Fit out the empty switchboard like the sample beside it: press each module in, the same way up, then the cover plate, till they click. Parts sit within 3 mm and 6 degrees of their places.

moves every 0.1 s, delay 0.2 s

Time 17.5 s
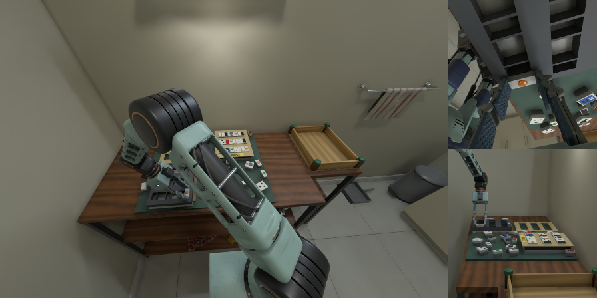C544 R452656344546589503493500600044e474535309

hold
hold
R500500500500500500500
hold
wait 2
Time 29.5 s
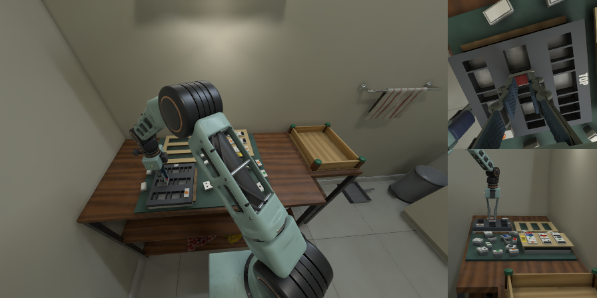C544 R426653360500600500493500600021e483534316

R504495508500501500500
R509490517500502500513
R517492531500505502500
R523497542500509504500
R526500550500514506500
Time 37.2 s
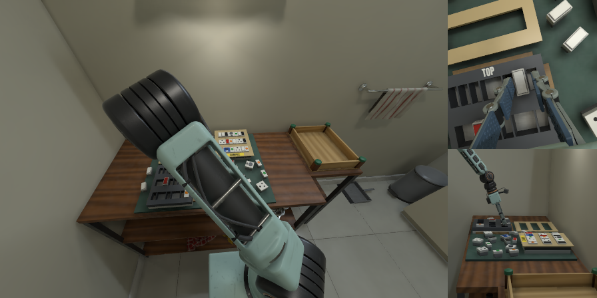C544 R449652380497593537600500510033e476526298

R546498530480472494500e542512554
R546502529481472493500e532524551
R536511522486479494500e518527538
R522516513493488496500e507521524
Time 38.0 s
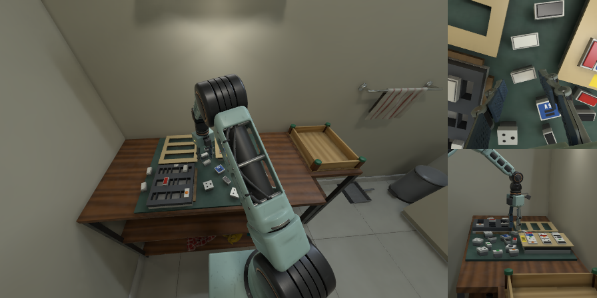C544 R474654396500600500581500558058e497535327

hold
R501506501
R501512502500499500500
R501515502
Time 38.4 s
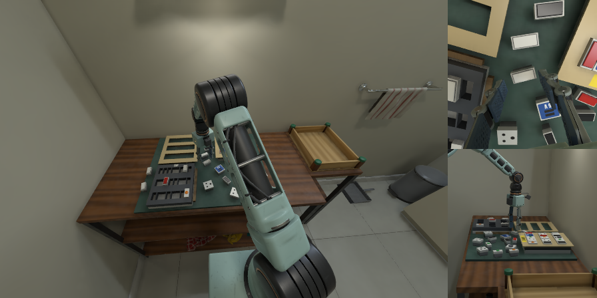C544 R474654396500600500581500558058e497536327

R500513501
R500508500
R500504500501500500476
hold
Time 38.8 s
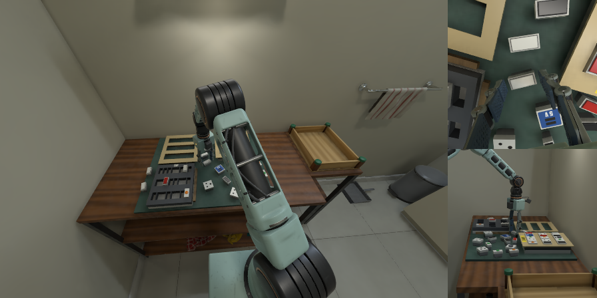C544 R474660396500600500581500559058e496539329

hold
hold
hold
hold
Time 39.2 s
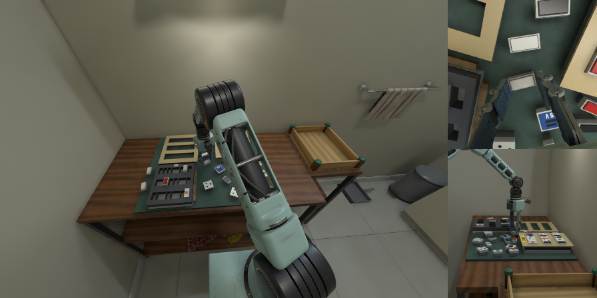C544 R474661396500600500581500559044e496539329

R500498500
R500485500
R498472500
R487463496499496500500
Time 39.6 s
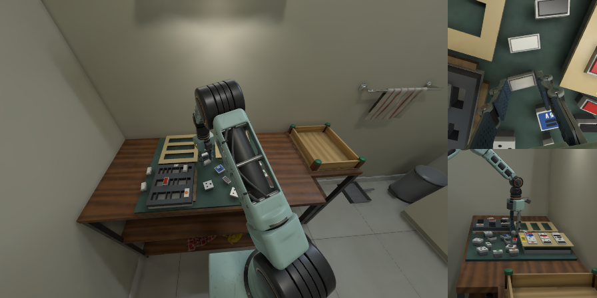C544 R474660396500600500581500559044e496539329

R472463492499490500500
R458476487500482499500
R448490484500474499500
R444498483500471500500
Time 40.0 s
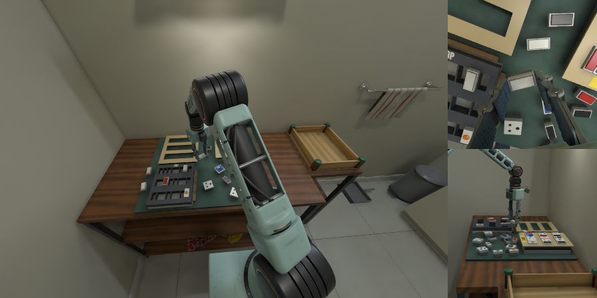C544 R466645394500600500574500567044e496533324

R443501483500471501500
R445501483500471501500
R445500484500471500500
R445500484500471500500
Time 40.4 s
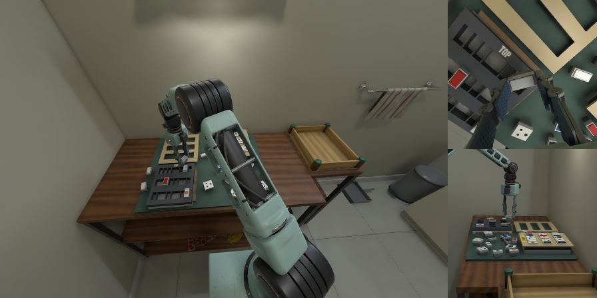C544 R442644387500600500539500592044e488536322

R447502484500473501500
R457504487500482501500
R470506491500490501500
R484504495
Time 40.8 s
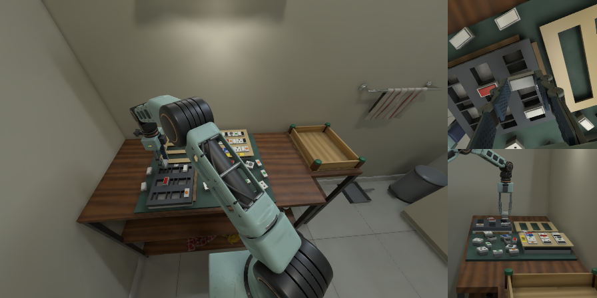C544 R419644380500600500499500600044e479545322

hold
hold
hold
R500508501
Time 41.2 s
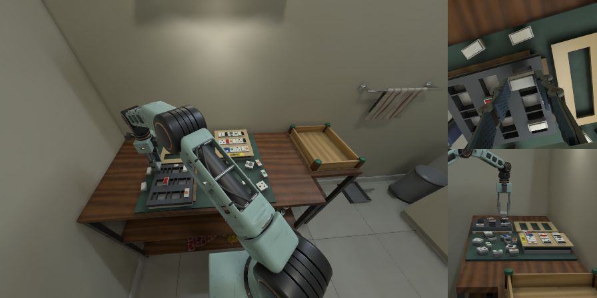C544 R413645378500600500493500600044e474549321

R500515501500499500500
R500517501
R500513500
R500513500
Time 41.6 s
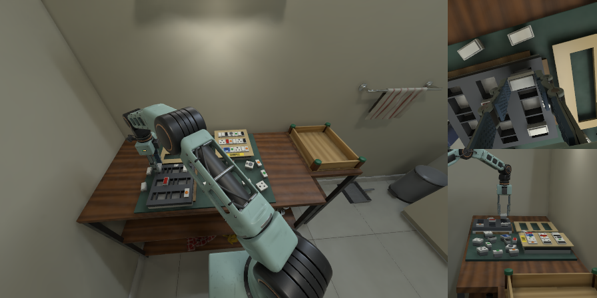C544 R413650378500600500492500600044e474551322

R500515500
R500520500
R500520500
R500513500
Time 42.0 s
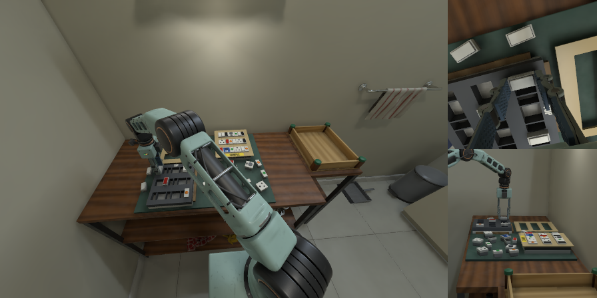C544 R413655379500600500492500600044e473554323

R500502500
R500500500
hold
hold
